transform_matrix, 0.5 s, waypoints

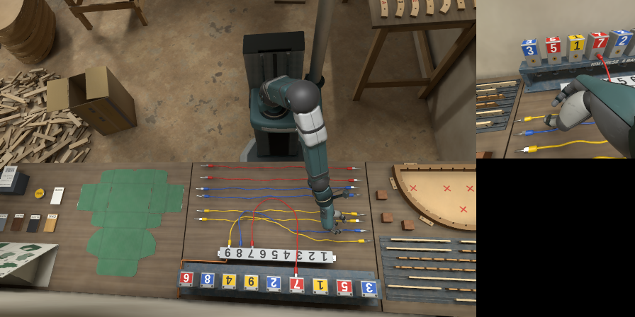R 548 263 146, 12 66 -74, 90 -39 -20, 12, tips 15 28 124, 15 66 125, 7 43 74. Base. Camera 755 30 1388, -37 -14 -92, -5 99 -14
matrix: 0.427 0.896 0.120 0.548 0.641 -0.394 0.659 0.263 0.638 -0.205 -0.742 0.146; gripper: 0.012; thumb: 0.015 0.028 0.124; index: 0.015 0.066 0.125; middle: 0.007 0.043 0.074
base: 0.000 0.000 0.000

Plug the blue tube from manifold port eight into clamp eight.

matrix: 0.096 0.995 0.032 0.544 0.828 -0.098 0.551 0.337 0.552 -0.027 -0.834 0.044; middle: 0.006 0.043 0.074
